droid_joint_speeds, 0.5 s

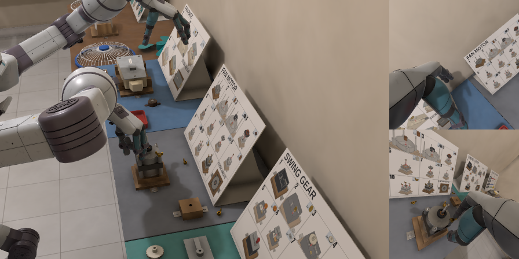R joints 148 24 -103 127 78 -105 139, 598 -6 121, 4 -3 -100, 77 -64 5, 22, tips 21 30 153, 22 89 155, 9 54 93. L joints 119 66 -47 108 75 -97 34, 710 398 320, 0 0 -100, -100 0 0, 119, tips 22 14 152, 30 -130 154, 6 -130 154. Torso joints 290. Camera 737 -1276 1004, 3 84 -54, 100 -5 -2

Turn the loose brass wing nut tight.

[-0.01, -0.07, 0.04, 0.02, 0.05, -0.04, 0.09, 0.83, 0.000, 0.000, 0.000, 0.000, -0.005, -0.001, 0.000, 0.000, 0.000, 0.00, 0.00, 0.00, 0.00, 0.00, 0.00, 0.00, 0.00, 0.000, 0.000, 0.000, 0.000, 0.000, 0.000, 0.000, 0.000, 0.000, 0.000]
